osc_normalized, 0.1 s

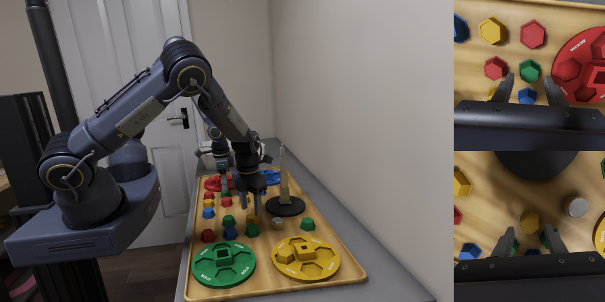R 481 -32 858, -1 0 -100, 61 -79 0, 51. L 406 180 859, 0 0 -100, 1 100 0, 51. Base. Camera 406 -795 1289, 2 96 -29, 99 -6 -10

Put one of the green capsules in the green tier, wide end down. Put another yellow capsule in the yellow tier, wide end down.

[0.001, 0.003, -0.054, -0.007, -0.012, -0.013, 0.07, -0.001, 0.002, -0.053, 0.000, 0.000, 0.000, 0.07, 0.000, 0.000, 0.000]
